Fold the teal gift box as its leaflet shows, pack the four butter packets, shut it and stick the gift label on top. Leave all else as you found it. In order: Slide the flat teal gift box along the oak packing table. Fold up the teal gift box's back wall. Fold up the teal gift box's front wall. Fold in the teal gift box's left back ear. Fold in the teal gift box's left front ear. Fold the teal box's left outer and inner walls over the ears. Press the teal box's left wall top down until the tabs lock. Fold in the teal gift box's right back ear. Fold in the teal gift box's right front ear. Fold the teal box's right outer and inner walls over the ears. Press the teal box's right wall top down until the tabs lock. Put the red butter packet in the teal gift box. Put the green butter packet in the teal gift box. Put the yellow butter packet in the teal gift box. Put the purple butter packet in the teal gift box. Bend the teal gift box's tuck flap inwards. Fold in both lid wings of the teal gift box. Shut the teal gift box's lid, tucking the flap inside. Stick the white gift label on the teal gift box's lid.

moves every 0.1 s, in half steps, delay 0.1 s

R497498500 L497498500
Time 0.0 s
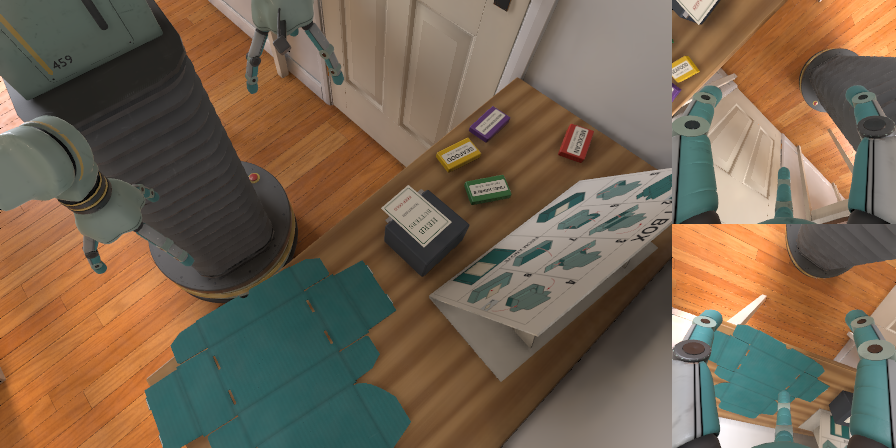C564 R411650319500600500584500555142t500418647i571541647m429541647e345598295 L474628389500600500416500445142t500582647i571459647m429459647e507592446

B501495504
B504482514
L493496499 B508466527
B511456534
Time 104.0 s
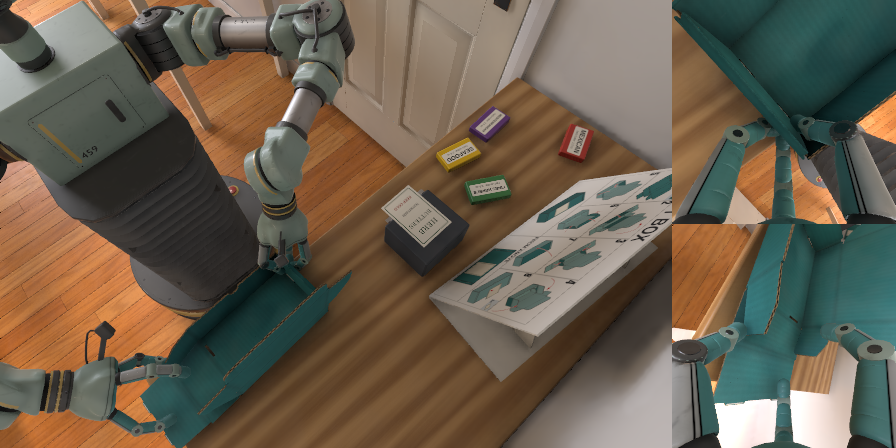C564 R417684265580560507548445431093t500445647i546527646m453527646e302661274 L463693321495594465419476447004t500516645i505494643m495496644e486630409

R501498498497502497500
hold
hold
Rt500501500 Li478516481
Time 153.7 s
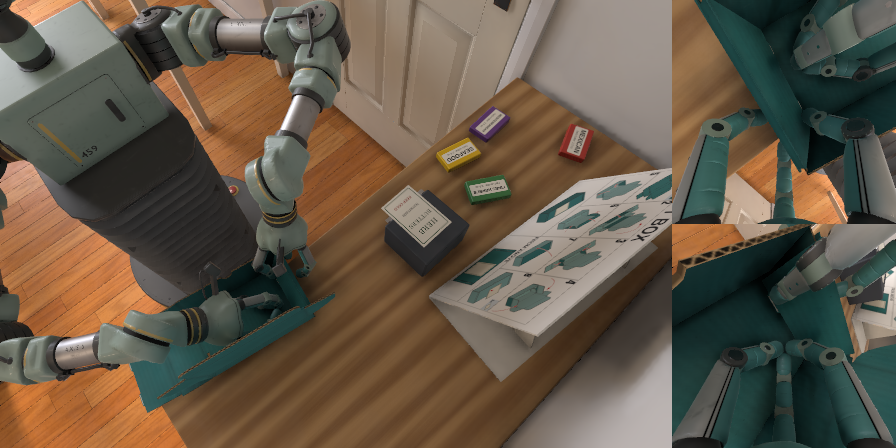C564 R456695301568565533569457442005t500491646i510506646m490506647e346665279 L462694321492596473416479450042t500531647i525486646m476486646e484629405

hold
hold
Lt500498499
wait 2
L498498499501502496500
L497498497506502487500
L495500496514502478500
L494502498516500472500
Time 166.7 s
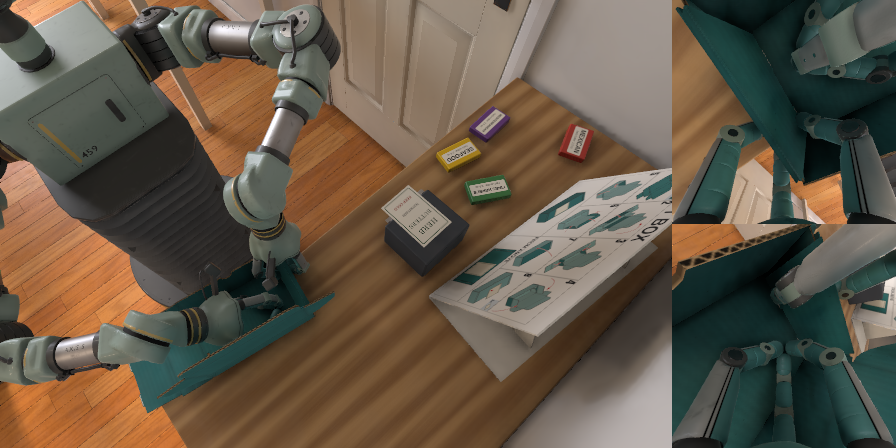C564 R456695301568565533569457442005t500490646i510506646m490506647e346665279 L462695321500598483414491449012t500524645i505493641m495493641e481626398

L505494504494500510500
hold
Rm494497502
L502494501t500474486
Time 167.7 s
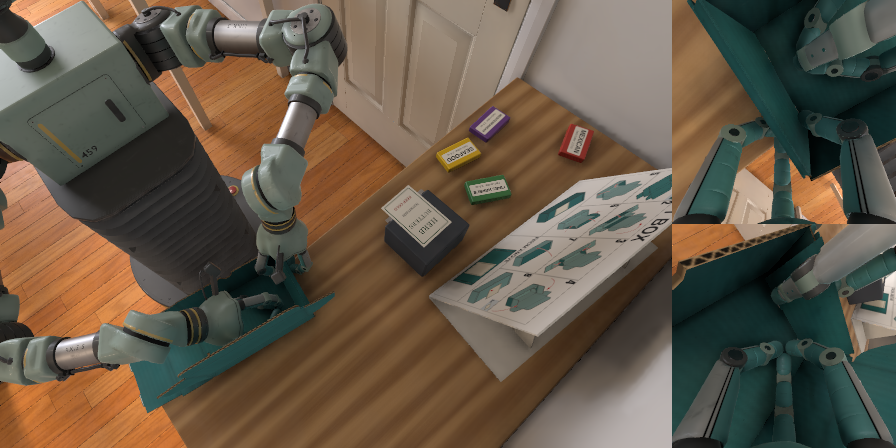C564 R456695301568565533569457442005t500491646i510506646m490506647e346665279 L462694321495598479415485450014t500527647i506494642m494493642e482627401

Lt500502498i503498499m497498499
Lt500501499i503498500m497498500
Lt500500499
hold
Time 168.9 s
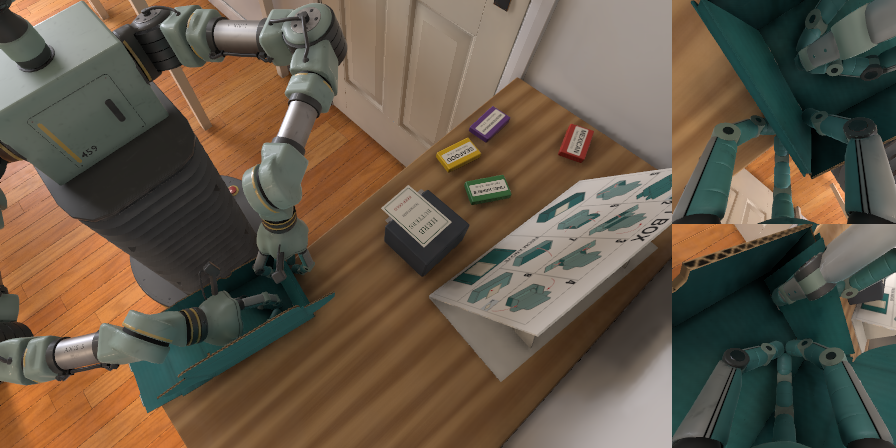C564 R455695301568565533570458442005t500492646i510506646m491506647e346665279 L463694321494598479415484450023t500531646i510491642m490491642e483627401

Rm494496501 L502500501
L503502500
hold
Rt500483506 Lt500498499
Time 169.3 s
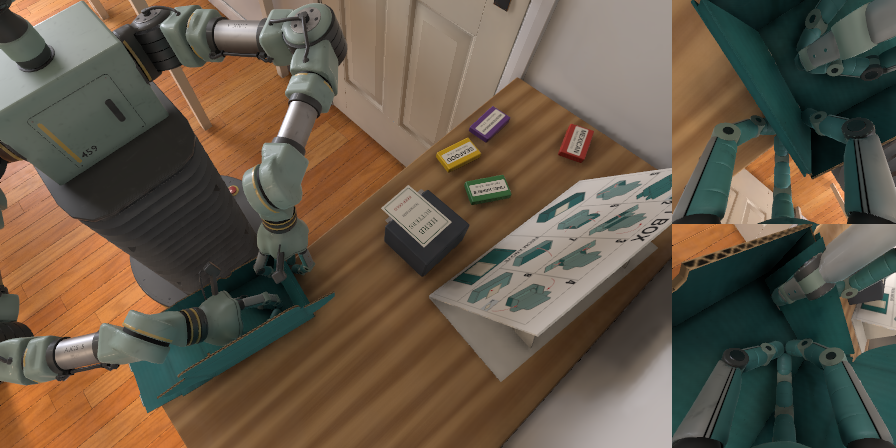C564 R455695301568565533570458442005t500491646i510506646m491506647e346665279 L463694321494598479415484450022t500531646i510491642m490491642e483628401

Rm494495501 L500500500
Rt500482506
hold
R497524503t500495504i497498500m501495500
R497518503t500501502i496498500m504496500
R499508504t500503501i496498500m504497500
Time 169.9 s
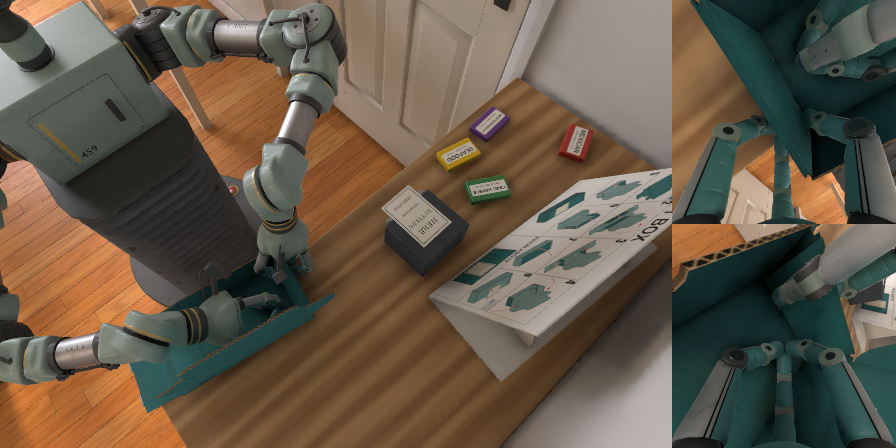C564 R455696301567566534570458442000t500494645i508505647m493505647e346665279 L463694321494598479415484450022t500530646i510491642m490491642e483628401

R503496503t500502501i495497500m503497500
R506488502t500504498i492495495m507494495
R509488508503502497500t500514491i479487484m521486484
R511490515508502494500t500524483i469481471m531480471 Lt500499500
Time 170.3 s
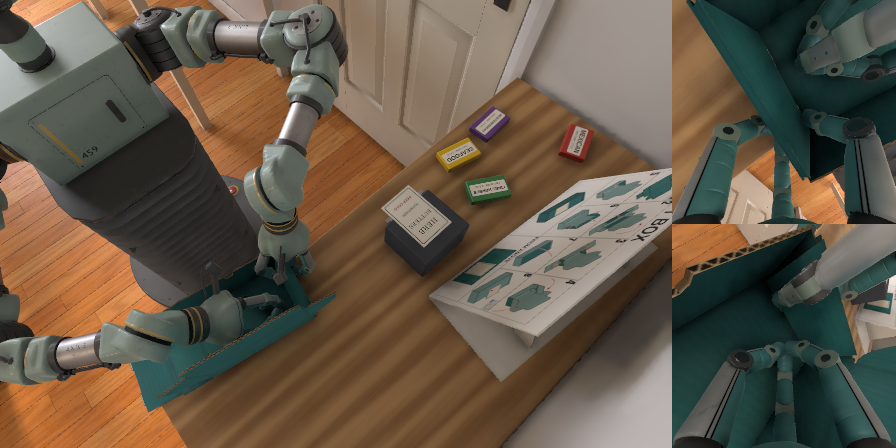C564 R456695301566567534570459442000t500494646i507504647m494505647e347664279 L463695320494598479415484450022t500530645i510491642m490491642e483628401

R510492519511504491500t500526481i467481469m533480469
R511498520511504491500t500525482i468481470m532480470
R510506513507502492500
R508512509i468481471
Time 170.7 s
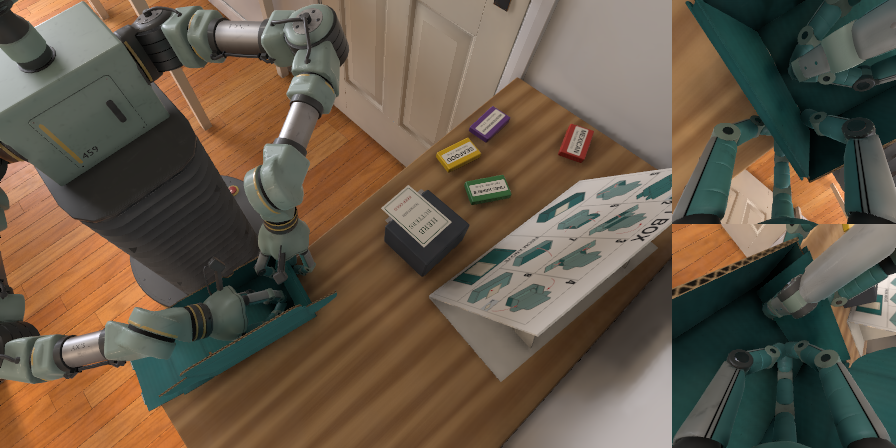C564 R459695304570561536567459438000t500496645i506504646m495504646e347668279 L463695321494598479415484450022t500530646i510491642m490490642e483627401

R505516507 Lm500501500
R503516505501500498500t500522484i471483474m529482473
Rt500523485i470482474
Rt500524483i468481470m531480470 Lm500501499
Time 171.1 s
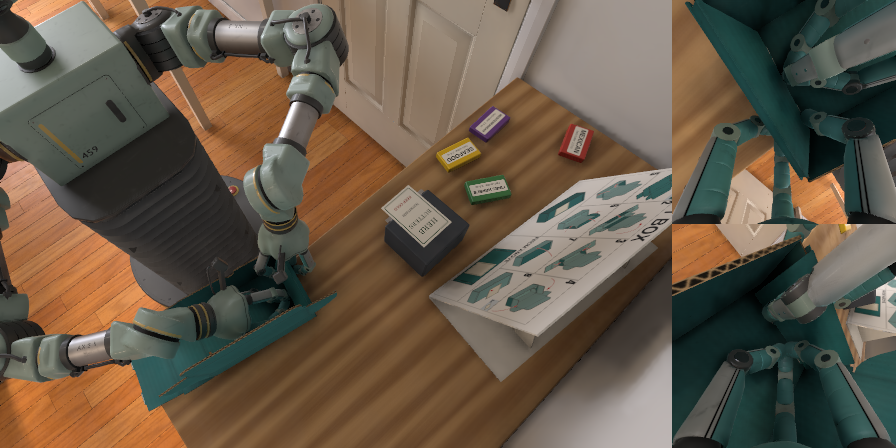C564 R459696305571560536566459438000t500496645i506504646m496505646e347670280 L463694321494598479415484450022t500530646i510491642m490490642e483627401

Lm500502499
Li500501500
R500512503
hold
Lt500506500i514494502m486495502
Lt500508501i520492504m480493504
Lt500509500i519492503m477492504
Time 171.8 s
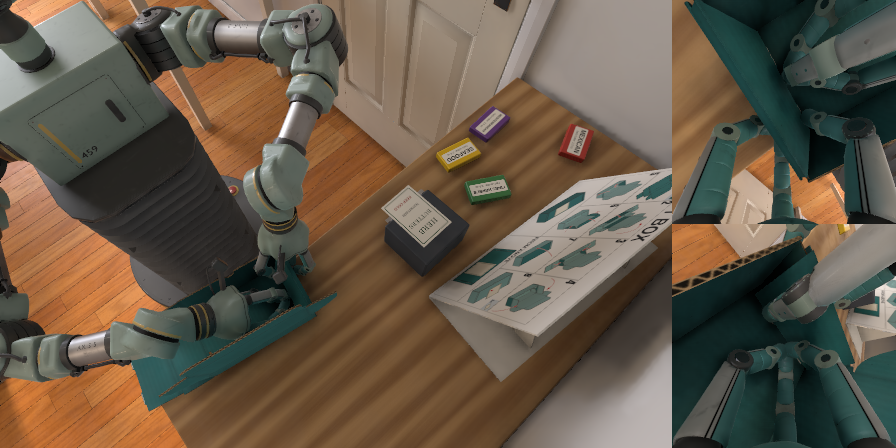C564 R459696305572560536566459438000t500497645i506504646m496505646e347670280 L463695321494598479415484450026t500531646i512490643m488490642e483627401

Lt500503501i509496503m489495503
Lt500498500i503499501m497498501
Lt500495501m502500501
L500484503t500496500
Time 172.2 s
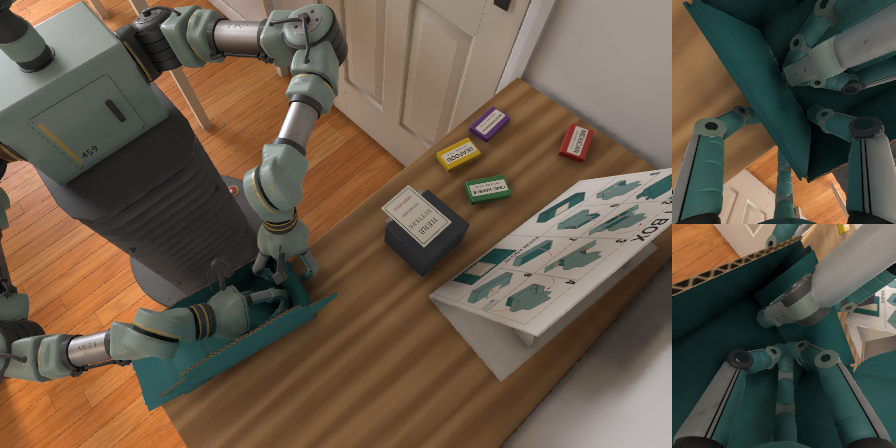C564 R459696305572560537566459438000t500497645i506504646m496505646e347670280 L463695321494598479415484450056t500537646i529483646m469483646e483627401

L502458501t500498500
L502432501
L502420501
L507424504500494506500t500492500i493504500m508504500
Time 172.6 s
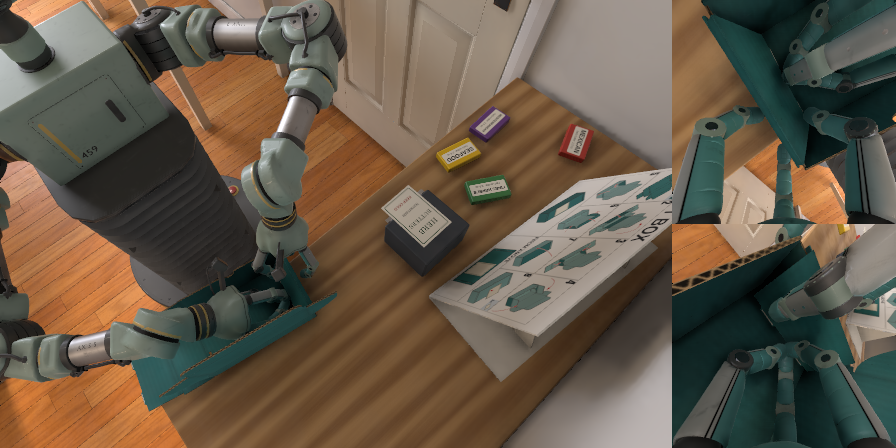C564 R459696305572560537566459438000t500497645i506504646m496505646e347670280 L463690321494598479415484450052t500534647i529483646m471483647e482625402

L519440506501484514500t500488500i490506500m511506500
L533460510502474528500t500488500i490506500m511506500
L545478512503464537500t500497499i497502499m504503498
L552488513503460542500t500489496i486508494m515509493
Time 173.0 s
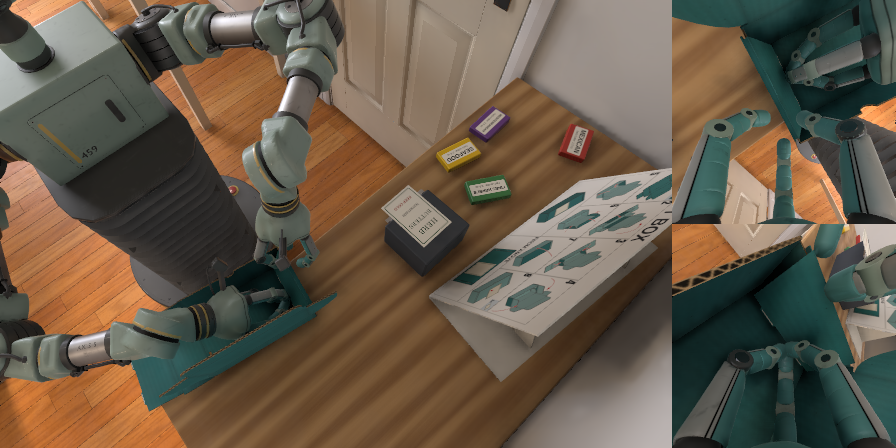C564 R459696305572559537566459438000t500497645i506504646m496505646e347670280 L466678322487597479422477442029t500522647i520488647m481489647e482622405

L555492513503456545500t500498499i498501499m503502499
L549500508503456545500t500490497i488507495m512507495
L538510499503456545500t500502502i503498503m496497503
L526520491503456545500t500498499i496502499m504502499
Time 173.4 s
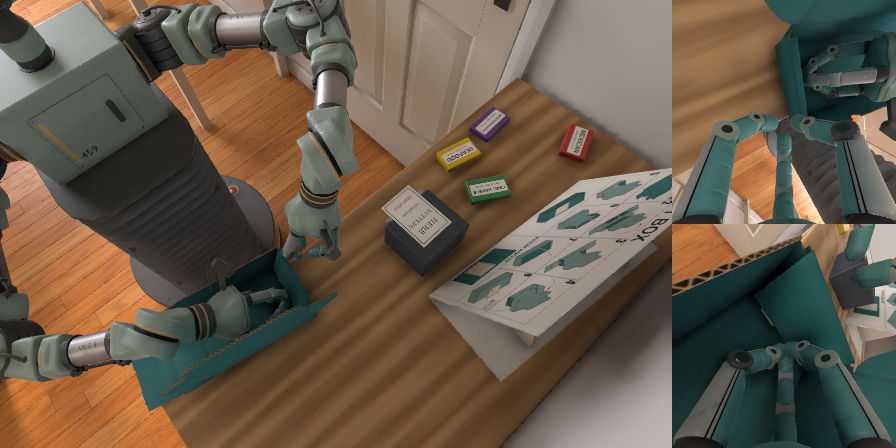C564 R459696305572560536566459438000t500497645i506504646m496505646e347670280 L474677323471593476443463427015t500517644i514492644m488493644e484626408

L520528483503454545500t500491496i489506494m511506494
L515530479502454547500t500503501i503498502m495498502
L512532476502454547500t500506503
L508532478502458544500t500508504m490494505
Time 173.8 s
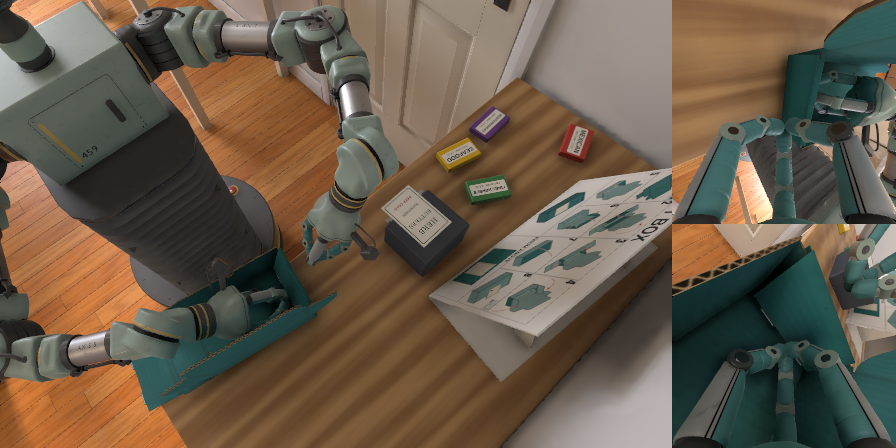C564 R459696305572560536566459438000t500497645i506504646m496505646e347670280 L477681321455583468475454415002t500511643i508496642m493496642e486635408

L504534477501462538500
L494534479502472528500
L479532479501482517500
L475526483
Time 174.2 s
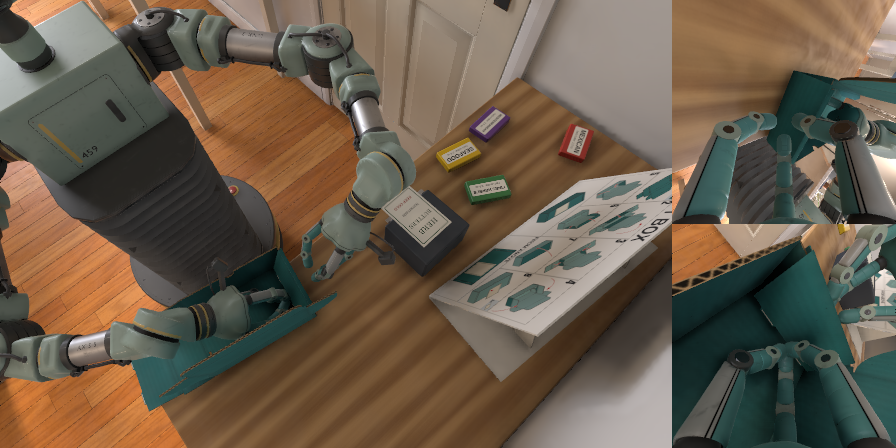C564 R459696305572560536566459438000t500497645i506504646m496505646e347670280 L478687316445572458505453412021t500519647i516491646m484491646e487644408

L481516489
hold
hold
hold
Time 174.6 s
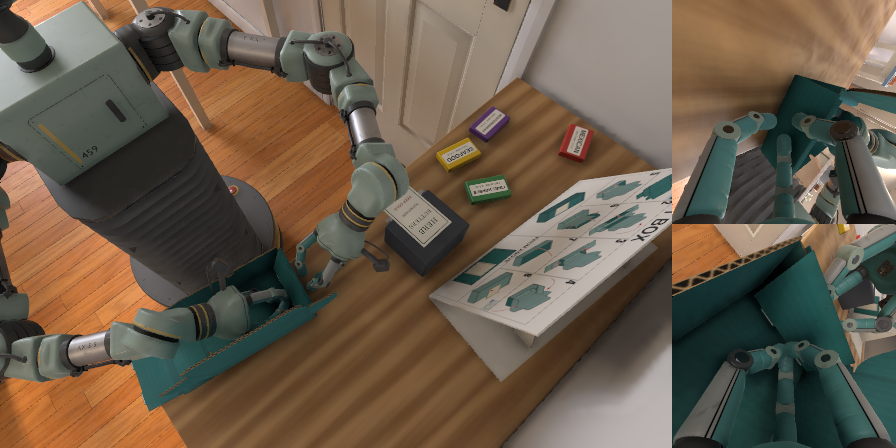C564 R459696305572560536566459438000t500497645i506504646m496505646e347670280 L475690314444570456510453412022t500519647i516491646m484491646e487647408

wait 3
L497496500
hold
hold
L499498502
hold
hold
L494498500
R500510503 L490498497
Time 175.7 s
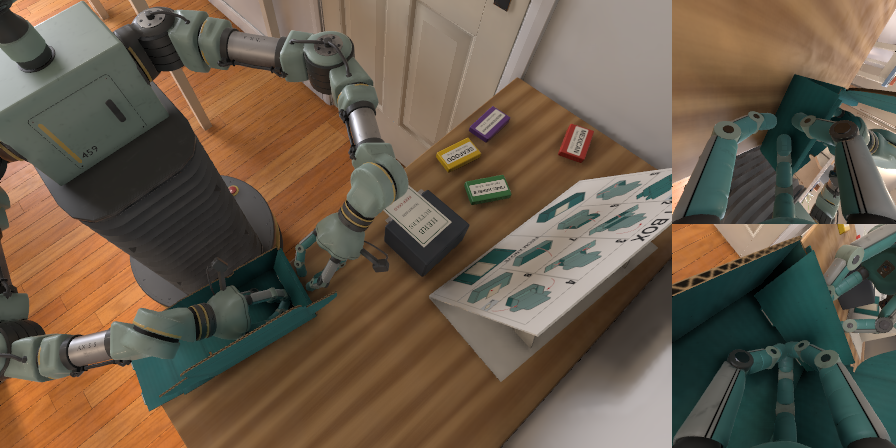C564 R459696305572560536566459438000t500497645i506504646m496505646e347670280 L475690314444570456510453412022t500519647i516491646m484491646e487647408

R500498503
R500488503
R503486505
R506486508
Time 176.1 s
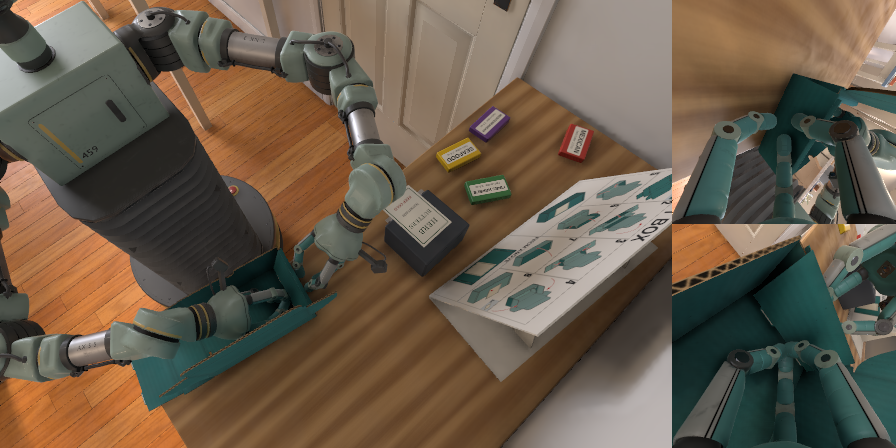C564 R459696305571560537567459438000t500496645i506504646m496505646e348669280 L474690313444570456510453412021t500519646i516491646m484491646e487647407

R508490509
R509494508 L494496500
R510494506 L491498498
R510494506 L488500495
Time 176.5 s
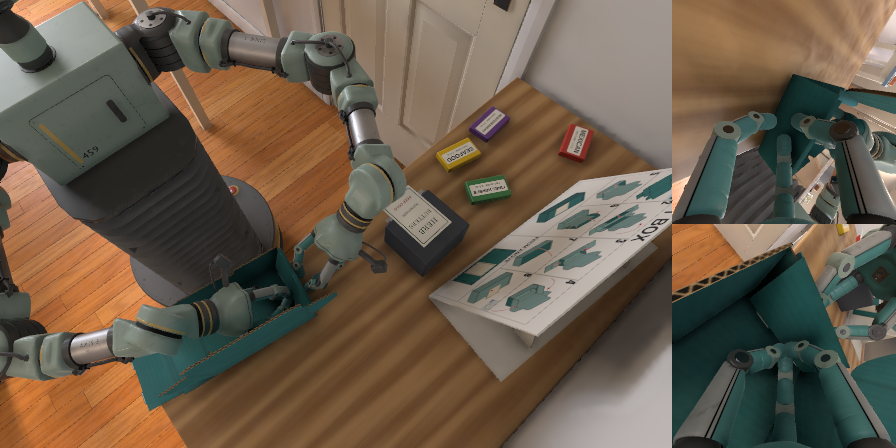C564 R461695306571560537567459438000t500496645i506504646m496505646e349668280 L474690313444570456510453412021t500518646i516491646m484491646e487647408

R511492509 L484502494t500502501
R511492509t500522485i471483475m529482474 L481504494
R508492509t500516490i478487483m523486482
Rt500510494i486492490m515491489 L483502496t500504502m498501501
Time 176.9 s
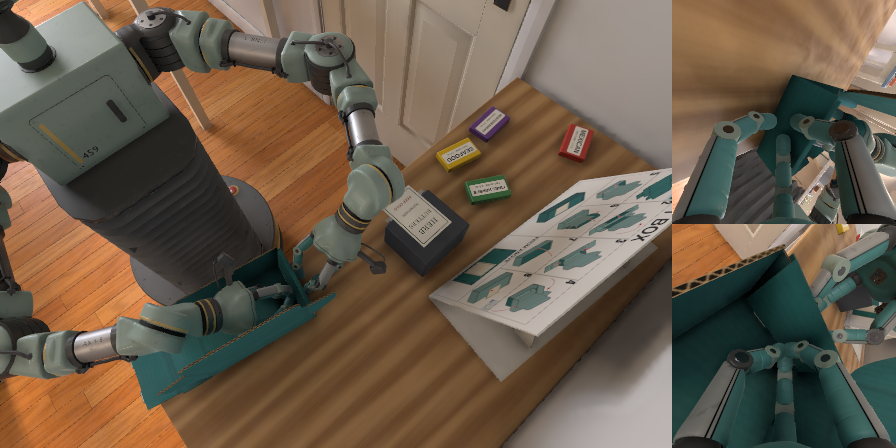C564 R462694306571561536567459438000t500495645i505503646m495504646e351668281 L473690313445570455511453412019t500516645i516491646m485490646e487647408

Rt500503497i494498496m507496495 Lt500505502
Rt500501499i498500499m503498498 Lt500506502m496501501
Lt500507503
Rt500502499i499501500 Lm495501501
Lt500508504m495501502
Ri499502500m504498498 Lm494501502
R505496510t500502498 L485502495t500509504
R509496511 L481504494t500510504m493501502
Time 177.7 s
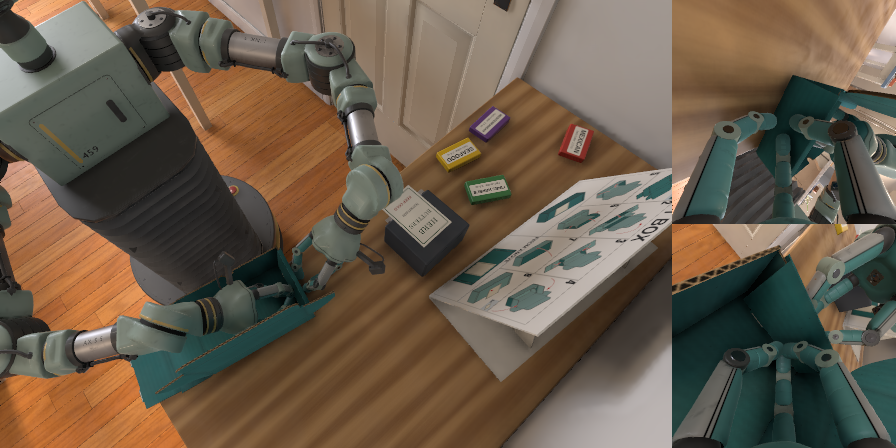C564 R463694306571561536567459437000t500492646i504503645m492503647e351667281 L473691313445570455511453413019t500517646i516491646m485491646e487647408

R512496513i500502500 L478504492
R515498516t500502499 L477504490t500510503m493500502
R517498517i501503501m505500498 L475506489
R518498518t500512493i489496493m517493489 L471506488
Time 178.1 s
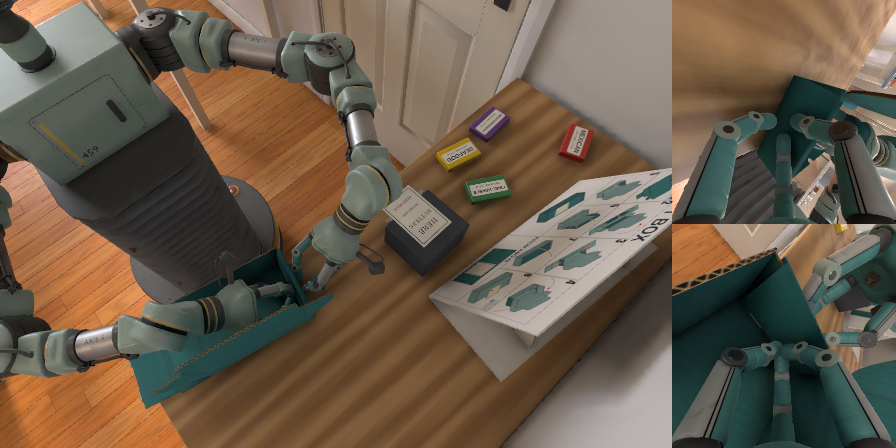C564 R463694306571561536567459437000t500491645i503502643m491502647e352667281 L473691312445571455511453413019t500517646i516491646m485491646e487647407

R518496518t500522487i479489483m528487478 L469508487t500511504m492500503
Rt500527482i473486476m534484470 Lm491500503
Ri474485477 Lt500513505m489500504
Rt500526483m533485472 Lm488500504
Lt500514505m487500504
Rt500527484i474484477
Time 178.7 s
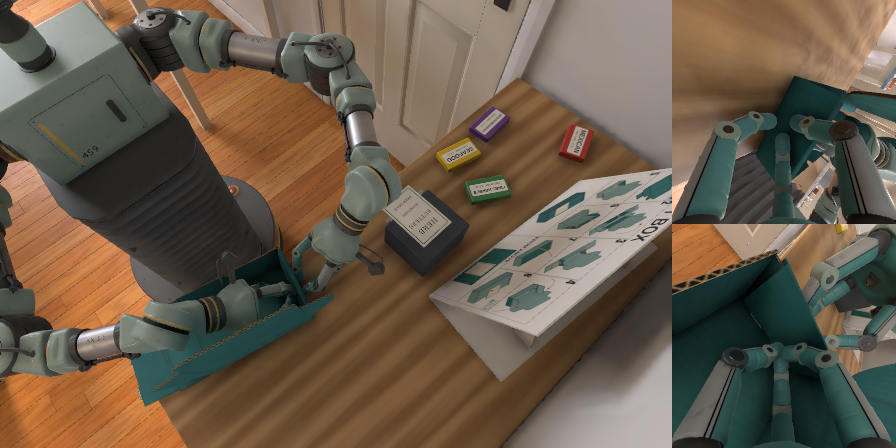C564 R464694307571561536567460438000t500493644i502503643m492500645e352667281 L473691312446571454511453413018t500516645i516491646m487491645e487647407

Rm534485472 Lt500515506m486500505
Rt500527483 Lt500516506m485499505
Ri474483476m534484471 Lm484499505
R516496519505500491500i473482475 Lt500516506m483499505
R516494519507500485500t500527482 L467510490t500517506m482499505
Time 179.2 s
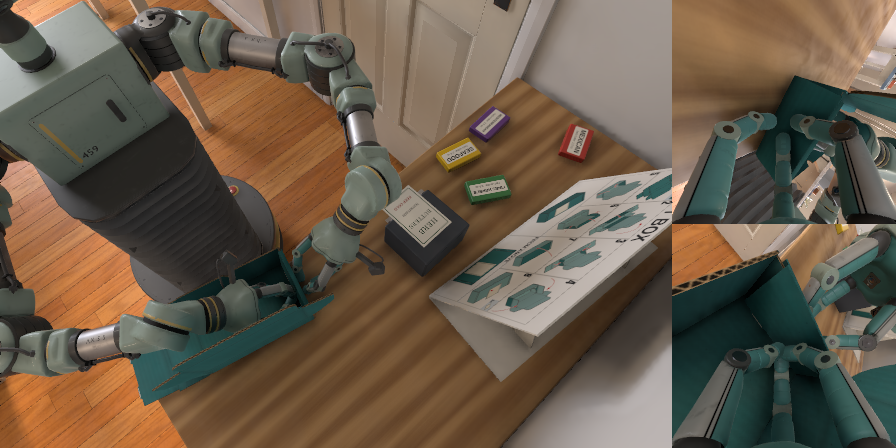C564 R464694307570561536567460438000t500494645i502503643m492501646e352667281 L473691312446571454512452413018t500517645i516491646m487491645e487647408

R517494520510500479500 L465512488
R518492518511498478500 L464514487m481498505
R518490518511498475500m535484470 Lm480498505
R517490520510498477500 L461510487m479498505
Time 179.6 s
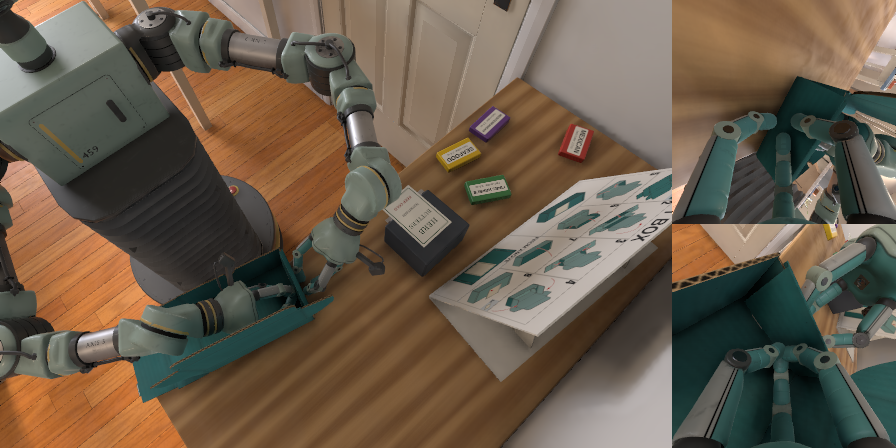C564 R464694307575554538564457436000t500494645i501504644m492500646e350671281 L473692312446571454512452413019t500518646i516491646m487491645e487648408

R517492520509500481500
Lt500511503m477497506
Ri477481476 Lt500510503m476497506
Lt500509502m475497506
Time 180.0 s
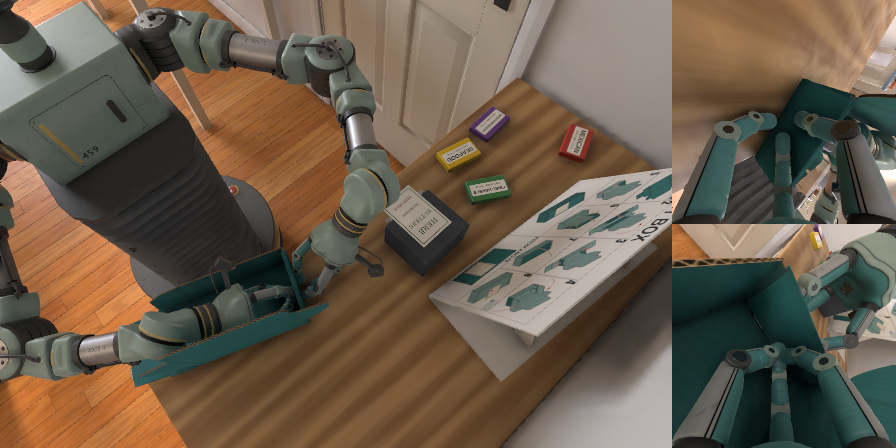C564 R464693307579546540560455434000t500494645i498504643m491498646e347677282 L472693312446571454512453413021t500523648i516491646m488491645e487648407

Lt500508502m474497506
Lt500507502m473496506
Lt500506502m472496507
Lt500505502m471496507
R520492517 L464504490502502501500t500504502m470495507
R523492517 L461504490502498501500t500503502m469495507
L460504492502492501500m468495507
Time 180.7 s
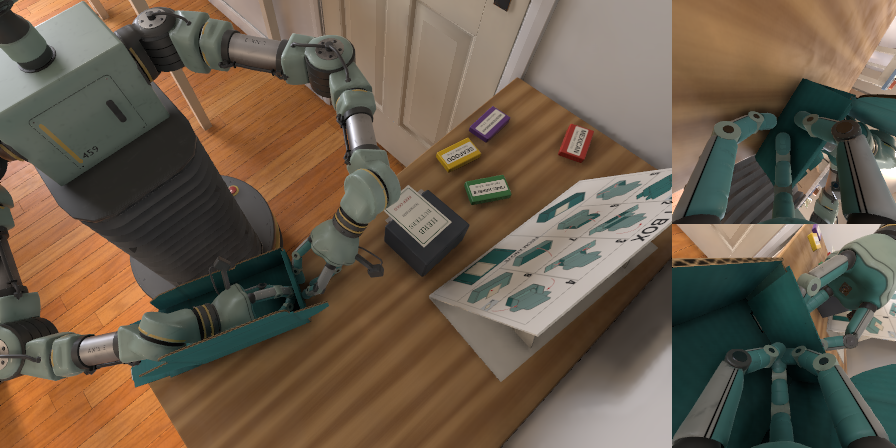C564 R464693307579545541560455434000t500494645i498504643m491498646e347677282 L472693312446571454512453413021t500522648i516491646m488491645e487648408

R525490517 L457504492500490503500t500502501m466495507
R528490516 L454504492500488503500m465495507e503500505
R531490516 L454504492500488503500t500501500m464495507
L453504491500490503500m463495507
